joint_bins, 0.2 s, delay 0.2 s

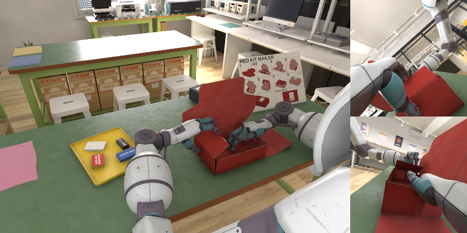R joints 37 28 -11 87 94 -77 -59, 626 -170 0, -13 53 -84, 39 80 45, 0, tips 71 128 91, 30 112 155, 6 122 158. L joints 48 24 -26 84 118 -73 -91, 662 10 110, 3 -79 -61, 15 60 -78, 86, tips 21 4 153, 30 -104 154, 6 -101 154. Torso joints 467. Base. Camera 54 486 685, 75 -41 -53, -48 -88 -1

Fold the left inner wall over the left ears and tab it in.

128 128 128 128 128 128 128 0 128 128 128 128 128 128 128 128 128 128 128 128 127 128 127 127 139 128 128 128 128 128 128 128 129 128 128 128 128 128
